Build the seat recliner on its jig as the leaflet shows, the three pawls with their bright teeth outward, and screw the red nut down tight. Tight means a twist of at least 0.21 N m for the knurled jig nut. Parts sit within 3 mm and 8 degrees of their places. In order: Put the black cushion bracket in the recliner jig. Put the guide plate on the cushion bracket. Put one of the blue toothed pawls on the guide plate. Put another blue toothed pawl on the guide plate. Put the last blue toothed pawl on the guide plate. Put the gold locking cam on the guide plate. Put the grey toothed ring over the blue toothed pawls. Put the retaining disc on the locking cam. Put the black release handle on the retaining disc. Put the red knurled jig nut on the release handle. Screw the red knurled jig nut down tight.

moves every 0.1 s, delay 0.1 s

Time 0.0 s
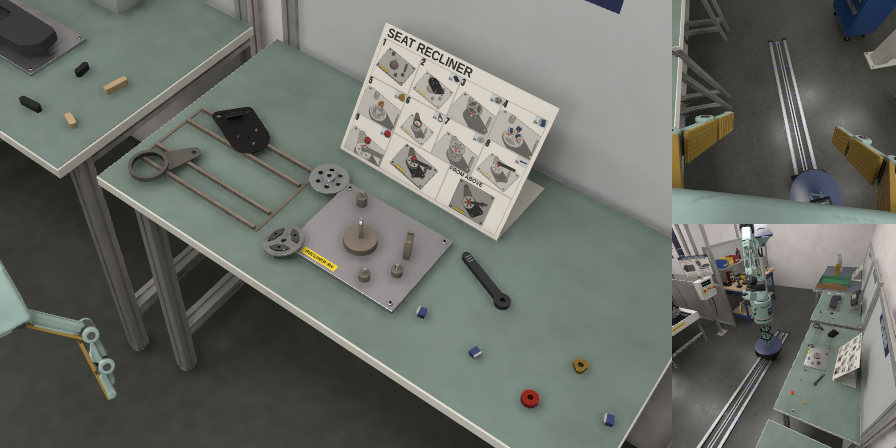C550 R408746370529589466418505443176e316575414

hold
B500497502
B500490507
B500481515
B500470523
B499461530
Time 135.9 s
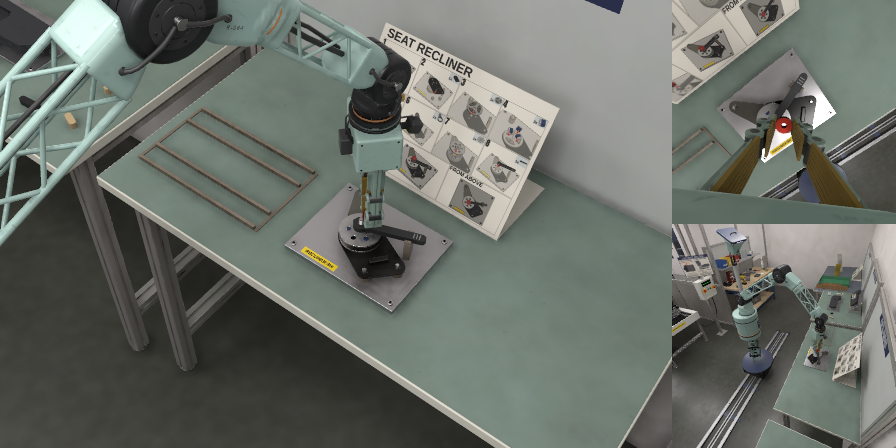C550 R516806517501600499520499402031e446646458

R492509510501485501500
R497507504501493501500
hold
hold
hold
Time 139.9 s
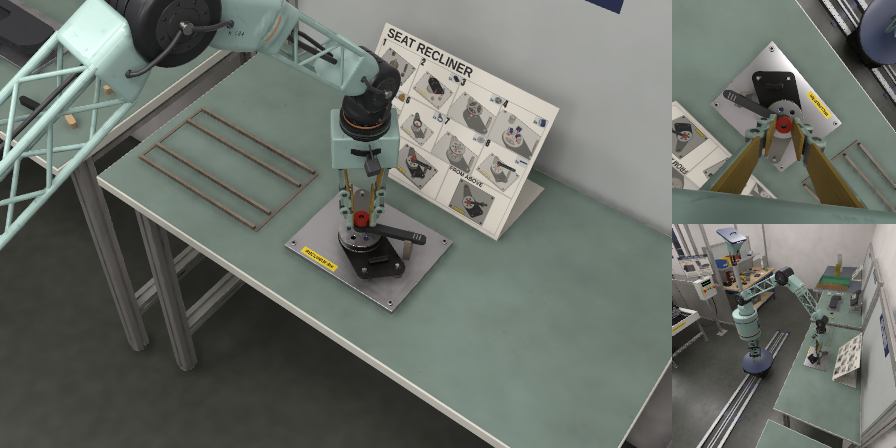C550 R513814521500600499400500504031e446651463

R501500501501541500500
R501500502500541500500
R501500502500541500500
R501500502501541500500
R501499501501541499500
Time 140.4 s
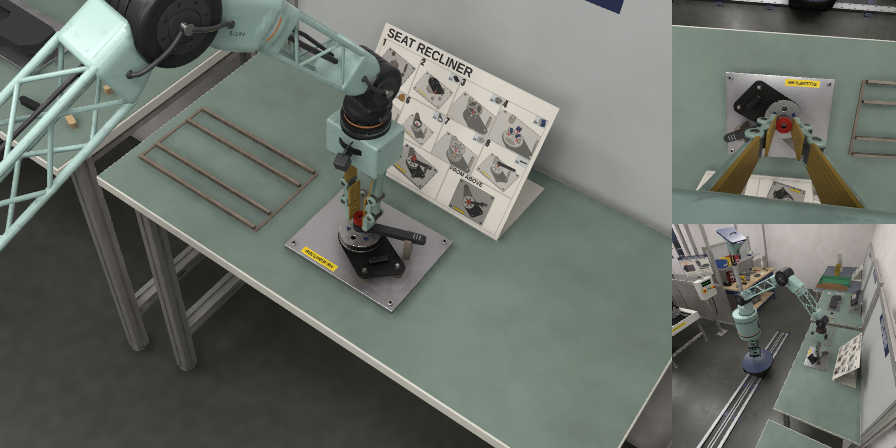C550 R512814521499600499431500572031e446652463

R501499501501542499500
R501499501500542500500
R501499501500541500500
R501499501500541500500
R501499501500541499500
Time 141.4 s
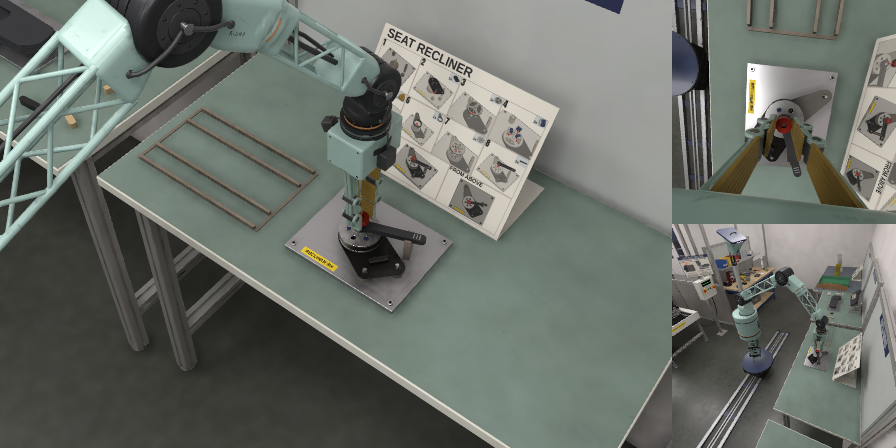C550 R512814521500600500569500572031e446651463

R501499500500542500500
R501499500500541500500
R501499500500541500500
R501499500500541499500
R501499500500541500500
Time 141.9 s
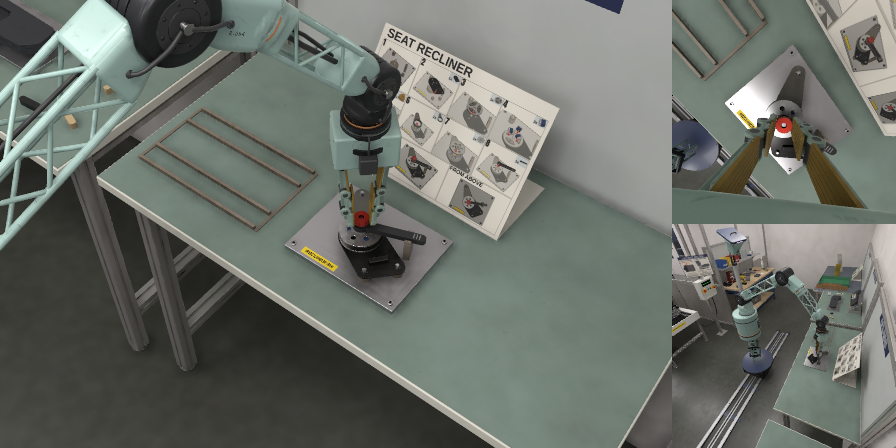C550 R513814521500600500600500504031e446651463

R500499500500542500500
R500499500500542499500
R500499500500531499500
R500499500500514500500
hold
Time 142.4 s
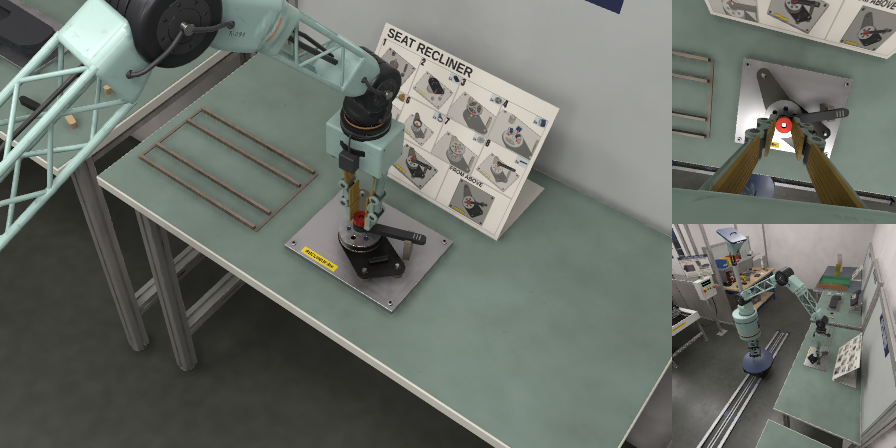C550 R513814521500600500581500441031e446651463

hold
R500499500500500500510
R500499500500500500508
hold
hold
R500500500500496500500
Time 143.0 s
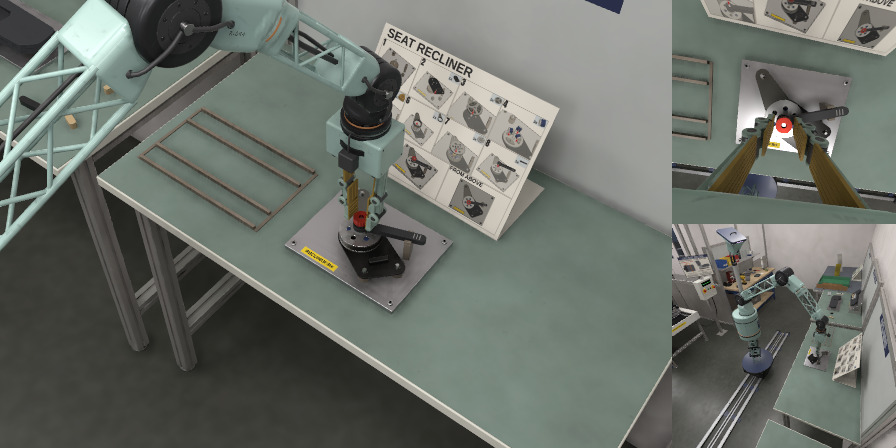C550 R513814521500600500581500441039e446651463

R500501500500481500500
R500500500500467500500
R500500500500460500500
R500500500500458500500
R500500499500458500500
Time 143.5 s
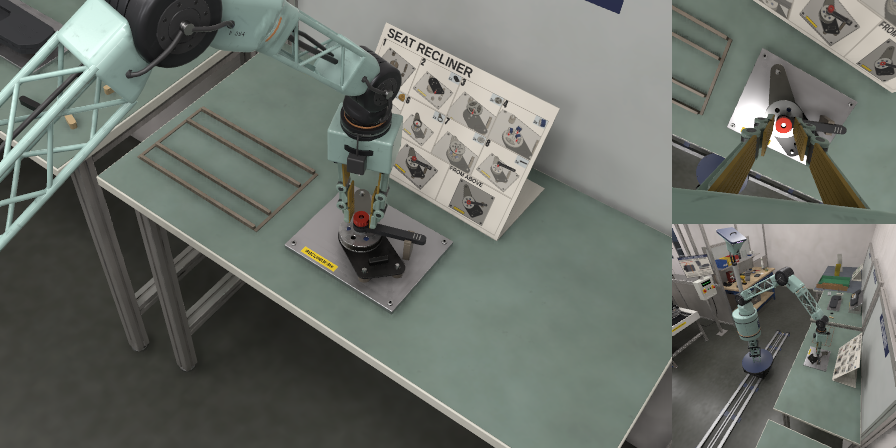C550 R513814521500600500598500478039e446651463

R500500500500458500500
R500500500500459500500
R500500500500459500500
R500500500500459500500
R500500500500458500500
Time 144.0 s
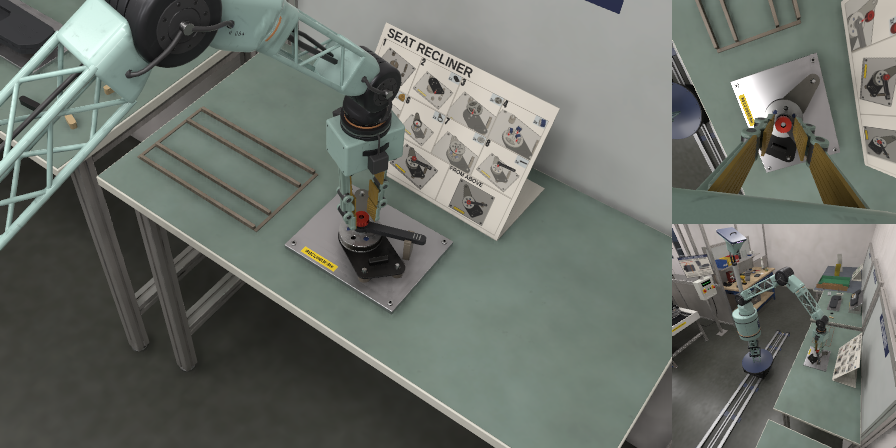C550 R513814521500600500585500552039e446651463

R500500500500458500500
R500500500500459500500
R500500500500459500500
R500500500500459500500
R500500500500458500500
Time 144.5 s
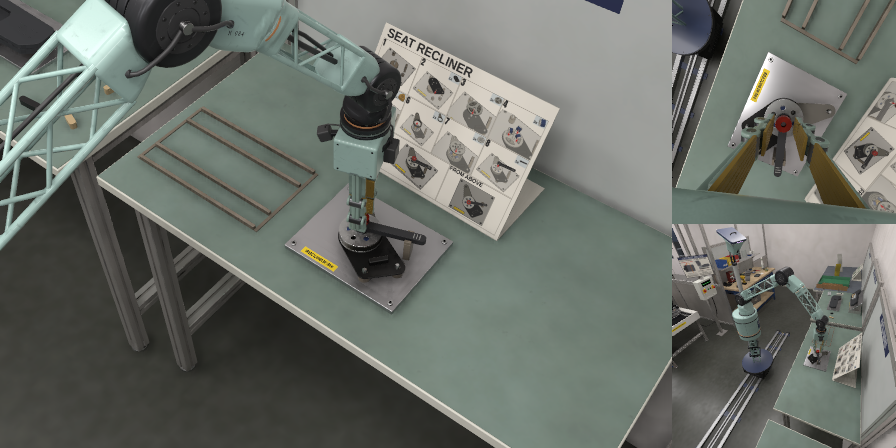C550 R513814521500600500525500597039e446651463

R500500500500459500500
R500500500500459500500
R500500500500459500500
R500500500500459500500
R500500500500458500500
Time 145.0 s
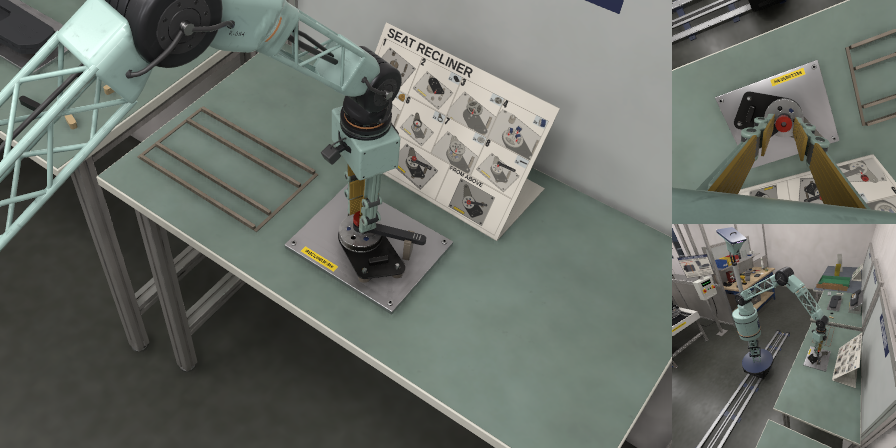C550 R513814521500600500450500587039e446651463

R500500500500458500500
R500500500500459500500
R500500500500459500500
R500501500500459500500
R500500500500459500500
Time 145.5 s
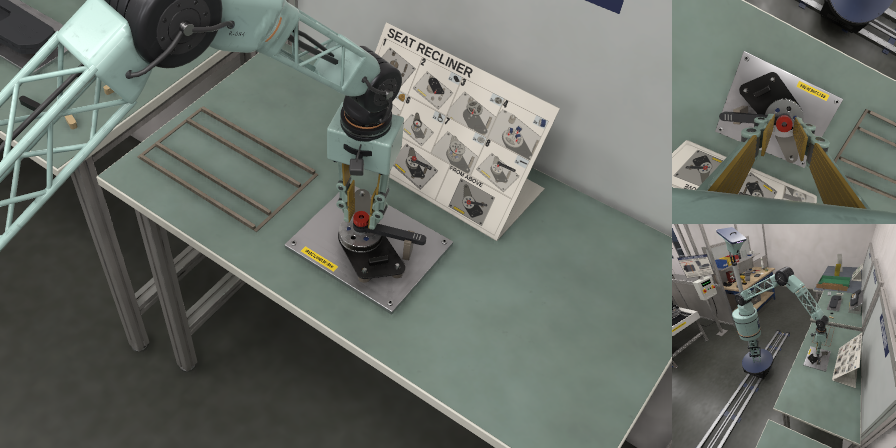C550 R513814521500600500404500528039e446651463

R500499500500458500500
R500500500500458500500
R500500500500459500500
R500500500500459500500
R500500500500459500500
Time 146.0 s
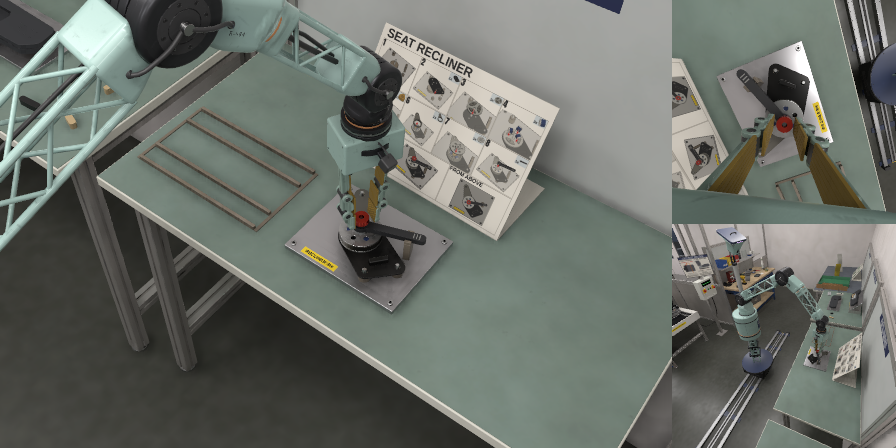C550 R513814521500600500412500453039e446651463

R500500500500459500500
R500500500500459500500
R500500500500458500500
R500500500500458500500
R500500500501459500500
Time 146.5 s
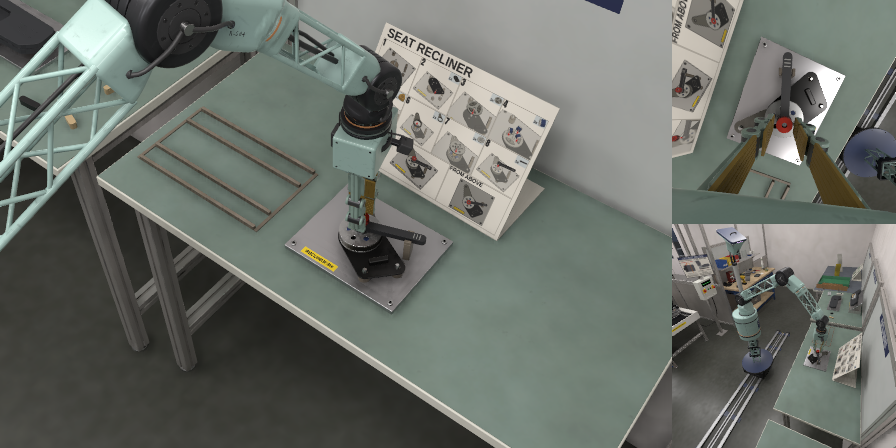C550 R513814521500600500469499405039e446651463

R500500500501459500500
R500500500500459500480
R500500500500471500500
R500500500500487500500
hold
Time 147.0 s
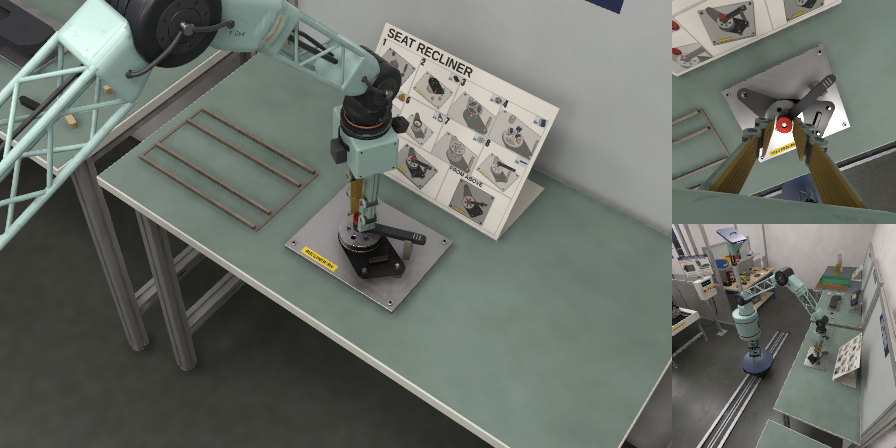C550 R513814521500600500538500408032e446651463

hold
hold
R500500500500518500500
R500500500500535500500
R500500500500542500500
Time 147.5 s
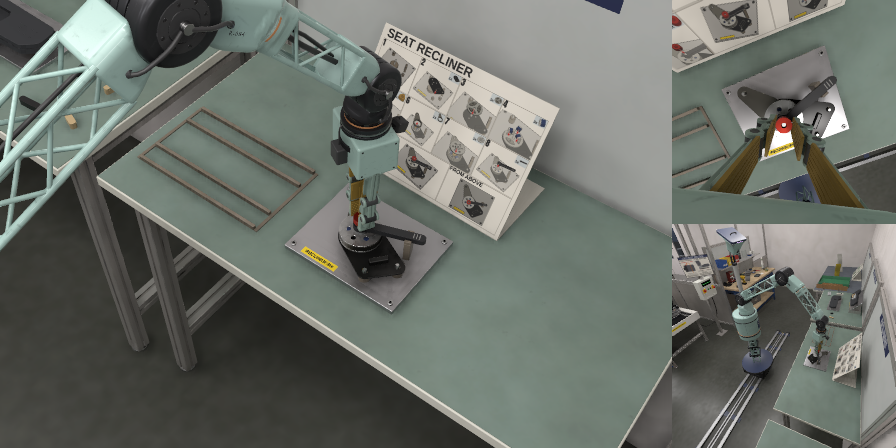C550 R513814521500600500532500405031e446651463

R500500500500541500500
R500500501500541500500
R500500501500542500500
R500500501500542500500
R500500501500541500500
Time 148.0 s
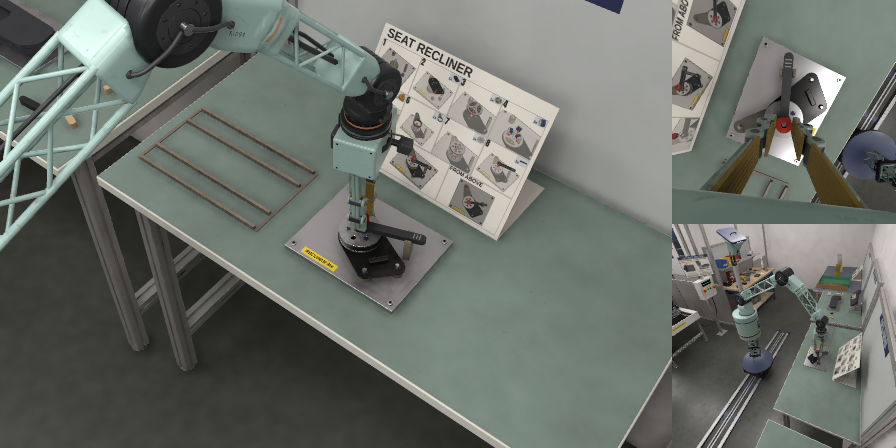C550 R513814521500600500457500410031e446651463

R500500501500541500500
R500500501500542500500
R500500501500542500500
R500500501500541500500
R500500501500541500500
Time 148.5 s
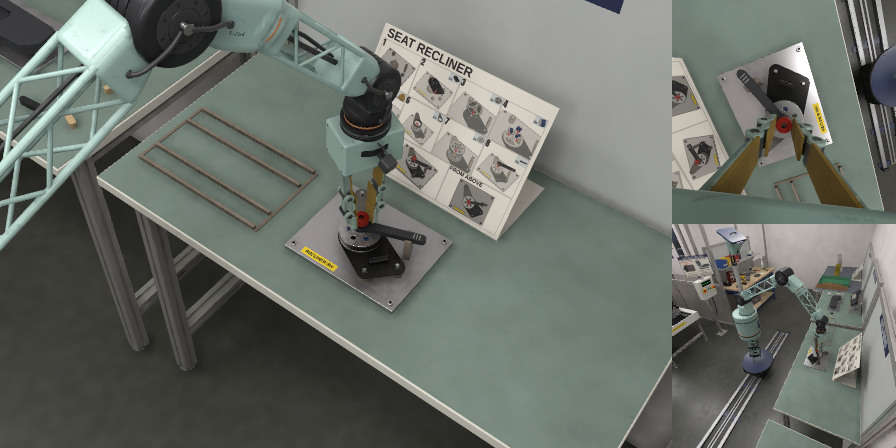C550 R513814521500600500406500466031e446651463

R500500502500541500500
R500500502500542500500
R501500501501542500500
R501500501501541499500
R501500501501541499500
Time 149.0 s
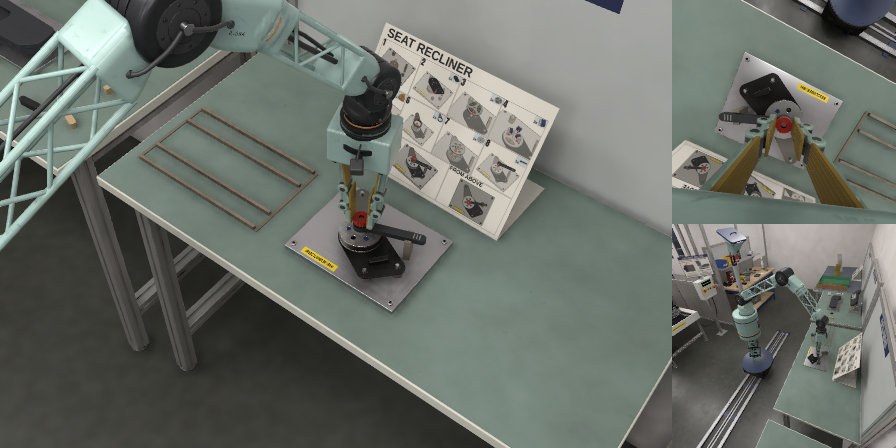C550 R513814521500600499409500541031e446651463

R501500502500541500500
R501500501500542500500
R501500501500542500500
R501500501500541499500
R501500501500541499500
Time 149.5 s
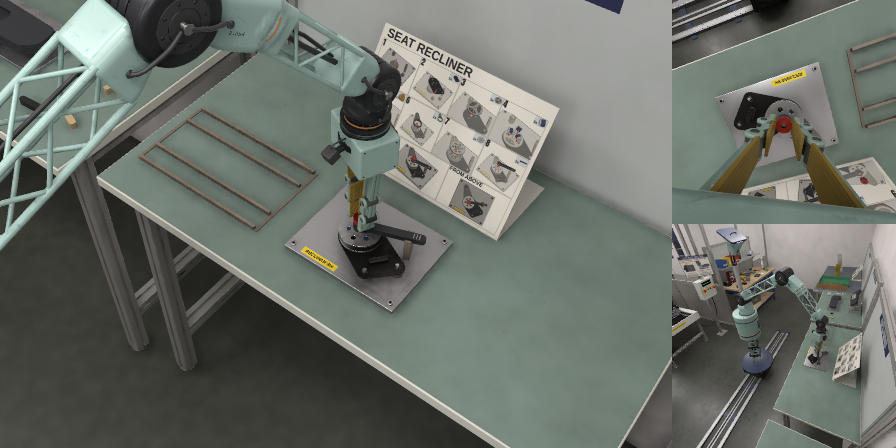C550 R512814521500600500463500593031e446651463

R501500501500541499500
R501500501500542500500
R501500501500542500500
R501500500500542500500
R501500500500541500500
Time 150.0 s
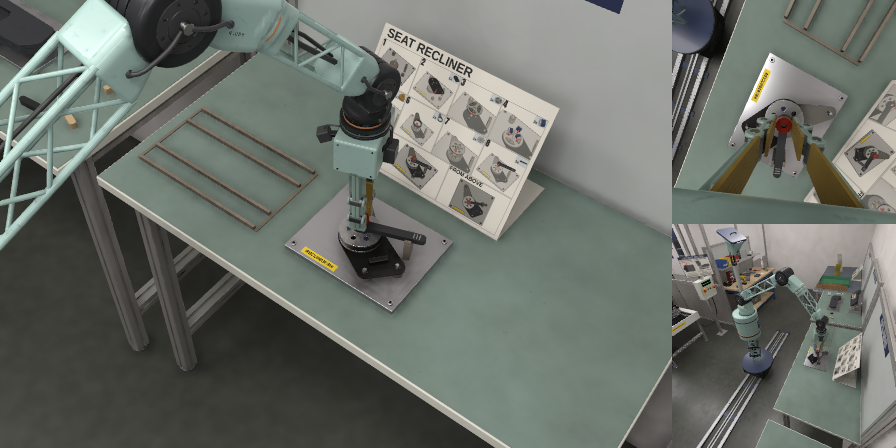C550 R512814521500600500538500593031e446651463

R501500500500541500500
R501500500500541500500
R501500500500542500500
R501500500500542500500
R501500500500541500500
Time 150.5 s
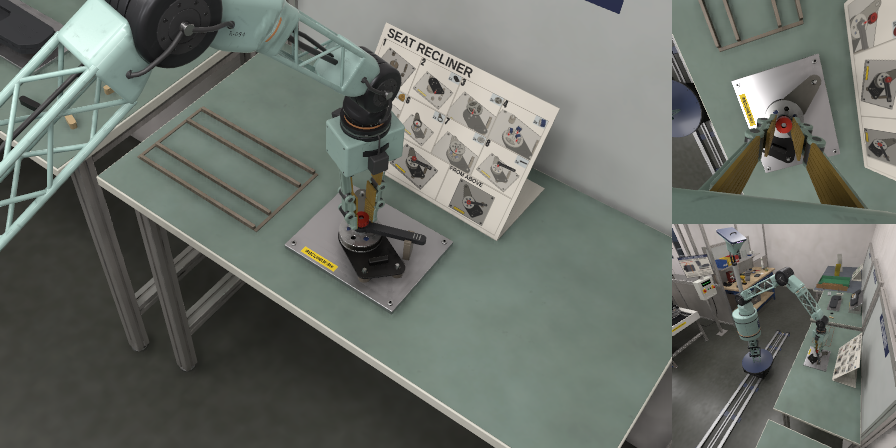C550 R513814521500600500592500540031e446651463

R501500500500541500500
R501500500500541500500
R500500500500542500500
R500500500500542500500
R500500500500531500500
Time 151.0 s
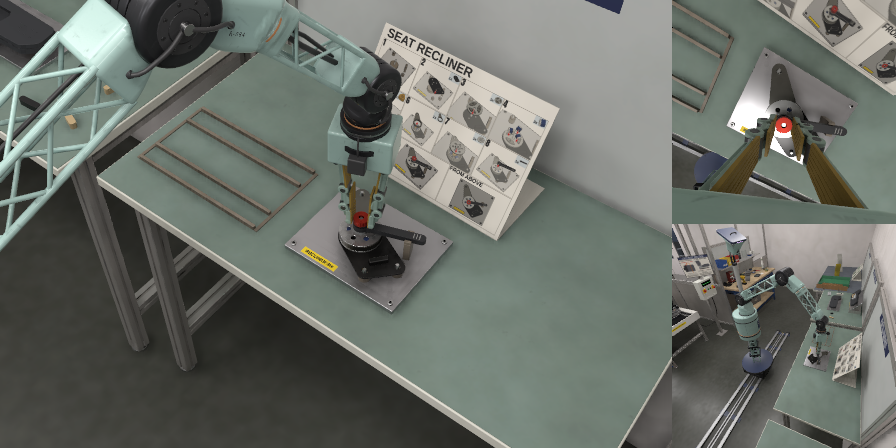C550 R513814521500600500594500465031e446651463

R500500500500514500500
hold
hold
R500500500500500500510
R500500500500500500508
hold
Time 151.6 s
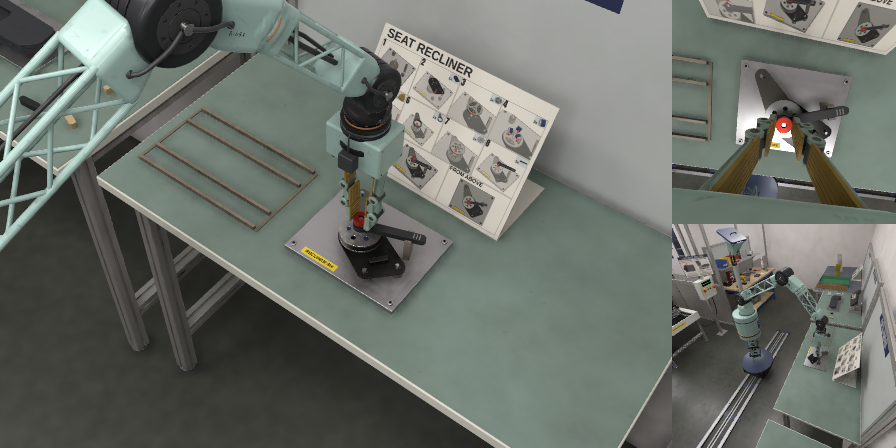C550 R513814521500600500580500440031e446651463

hold
R500500500500496500500
R500500500500481500500
R500500500500466500500
R500500500500459500500
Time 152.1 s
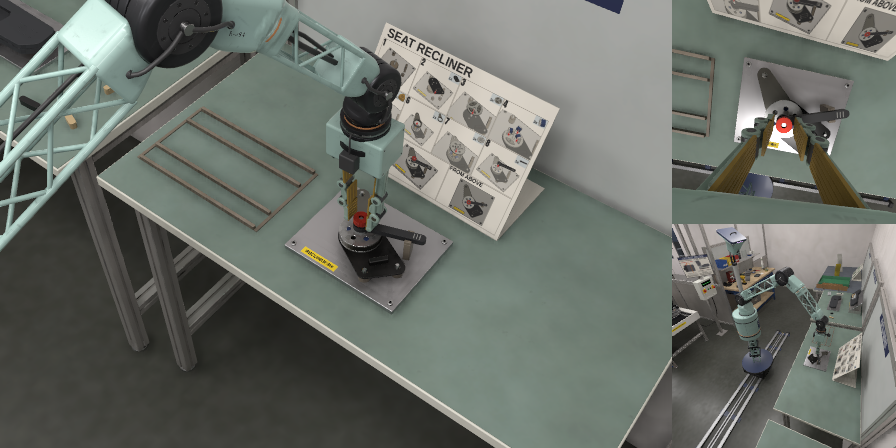C550 R513814521500600500586500450039e446651463

R500500500500458500500
R500500500500459500500
R500500500500459500500
R500500500500459500500
R500500500500458500500
